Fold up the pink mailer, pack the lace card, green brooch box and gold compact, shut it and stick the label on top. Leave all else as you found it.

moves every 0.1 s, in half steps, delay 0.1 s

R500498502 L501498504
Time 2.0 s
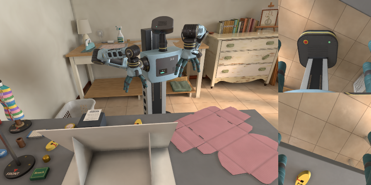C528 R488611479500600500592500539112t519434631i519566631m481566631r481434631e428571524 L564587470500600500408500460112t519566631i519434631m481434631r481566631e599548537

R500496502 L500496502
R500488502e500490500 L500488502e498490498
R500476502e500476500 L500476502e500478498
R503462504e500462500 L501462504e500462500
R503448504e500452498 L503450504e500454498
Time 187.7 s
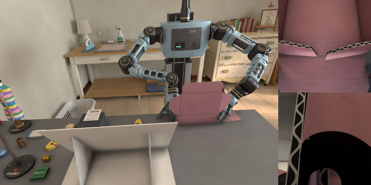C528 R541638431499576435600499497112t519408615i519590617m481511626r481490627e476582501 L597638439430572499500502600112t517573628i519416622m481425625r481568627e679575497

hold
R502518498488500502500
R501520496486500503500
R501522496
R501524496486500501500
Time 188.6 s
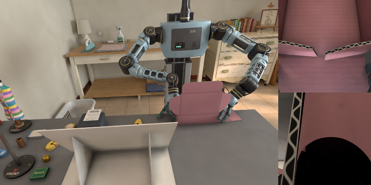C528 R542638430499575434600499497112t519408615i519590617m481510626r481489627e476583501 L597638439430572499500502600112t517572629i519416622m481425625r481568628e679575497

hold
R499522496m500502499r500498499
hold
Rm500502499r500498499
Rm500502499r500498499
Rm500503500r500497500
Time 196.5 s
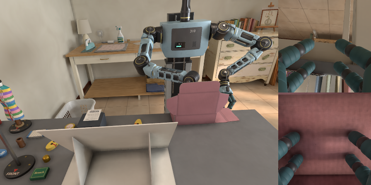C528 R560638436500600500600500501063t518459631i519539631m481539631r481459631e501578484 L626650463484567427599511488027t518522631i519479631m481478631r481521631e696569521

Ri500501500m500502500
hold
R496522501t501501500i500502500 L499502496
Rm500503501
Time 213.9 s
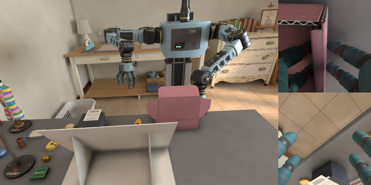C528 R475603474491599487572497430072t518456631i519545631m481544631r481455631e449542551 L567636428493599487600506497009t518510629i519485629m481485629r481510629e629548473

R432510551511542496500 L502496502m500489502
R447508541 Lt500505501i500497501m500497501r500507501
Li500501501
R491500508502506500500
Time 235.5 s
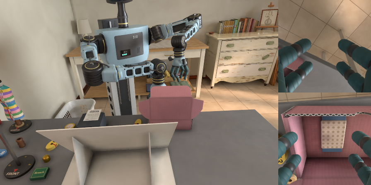C528 R515619437500600493600499493071t518457631i519544631m481544631r481456631e439562422 L557602484506599490585500553035t518525631i519474631m481475631r481526631e593530552

R359486506502500502500
R356490492502498502500
R358490480504498501500
R360490467504498501500
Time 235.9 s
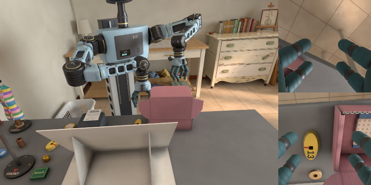C528 R496616438501600493600499493071t518457631i519544631m481544631r481456631e423560420 L557602484506599490585500553035t518525631i519474631m481475631r481526631e593530552

R360490461505498503500
R360490457505496503500
R359488455505496503500
R361488455504496501500
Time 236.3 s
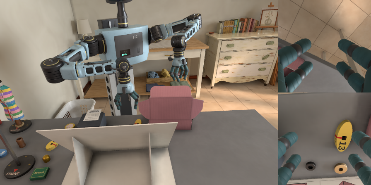C528 R475615432501600495600499495071t518457631i519544631m481544631r481456631e398556426 L557602484506599490585500553035t518525631i519474631m481475631r481526631e593530552

R361488455
R361488455504498501500
R361488455504498501500
R361490453502496502500
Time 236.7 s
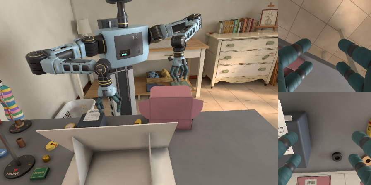C528 R450613423501600498600499497071t518457631i519544631m481544631r481456631e374548443 L557602484506599490585500553035t518525631i519474631m481475631r481526631e593530552

R365490450502496502500e436466593
R366492446502496502500e451476585
R371494441502496502500
R374498434500494502500
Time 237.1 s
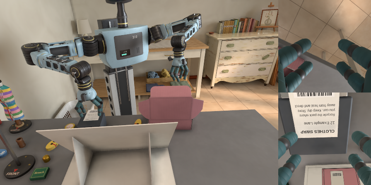C528 R431611416501600499600499499071t518457631i519544631m481544631r481456631e366543455 L557602484506599490585500553035t518525631i519474631m481475631r481526631e593530552

R377502427500492502500
R382506422500492502500
R383508418498492502500
R392508412498492502500
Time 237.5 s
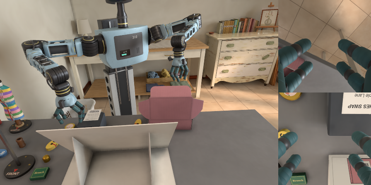C528 R411611404501600501600499503071t518457631i519544631m481544631r481456631e363542462 L557602484506599490585500553035t518525631i519474631m481475631r481526631e593530552

R405510406498492502500
R424512396
R442516387498496502500
R463518377
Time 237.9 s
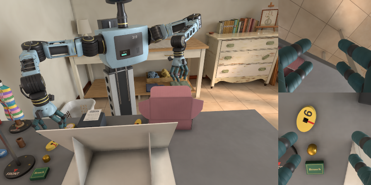C528 R394613387501600501600499507071t518457631i519544631m481544631r481456631e366544454 L557602484506599490585500553035t518525631i519474631m481475631r481526631e593530552

R479522368
R492526369496498501500
R500536382
R503550410
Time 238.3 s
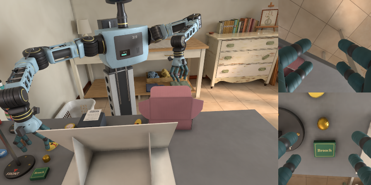C528 R390617369501600501600499508071t518457631i519544631m481544631r481456631e375549442 L557602484506599490585500553035t518525631i519474631m481475631r481526631e593530552

R506570444e574532441
R505568473
R504546489
R504522497
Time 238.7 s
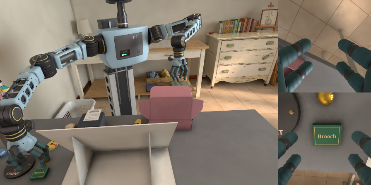C528 R390626357501600501600499509071t518457631i519544631m481544631r481456631e387554432 L557602484506599490585500553035t518525631i519474631m481475631r481526631e593530552

hold
hold
hold
hold
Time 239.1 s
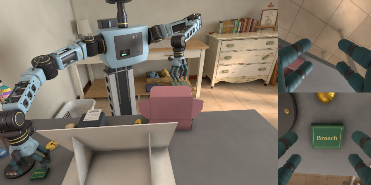C528 R391629356500600500600500509071t518457631i519544631m481544631r481456631e388555431 L557602484506599491585500553035t518525631i519474631m481475631r481526631e593530552

hold
hold
R503498504
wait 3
R505518503500500502500
R507540503500502502500
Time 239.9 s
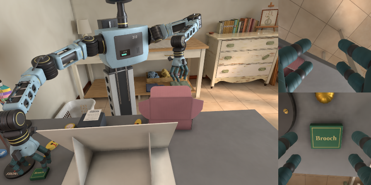C528 R391629356500600500600500509071t518457631i519544631m481544631r481456631e388555431 L557602484506599491585500553035t518525631i519474631m481475631r481526631e593530552

R509554502
R506554501
R503538504
hold
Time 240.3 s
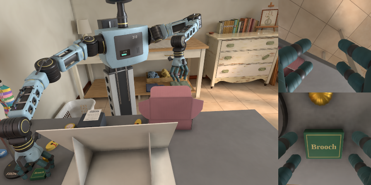C528 R392638356500600500600500508071t518457631i519544631m481544631r481456631e392559429 L557602484506599491585500553035t518525631i519474631m481475631r481526631e593530552

R501506504
hold
hold
hold
Rt500512500i500488500m500488500r500512500
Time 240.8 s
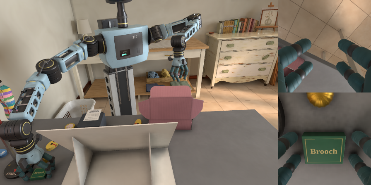C528 R392639357500600500600500508071t518457631i519544631m481544631r481456631e392560429 L557602484506599490585500553035t518525631i519474631m481475631r481526631e593530552

Rt500513500
Ri500488500m500488500r500512500
Ri500495500m500495500r500505500
Rt500502500
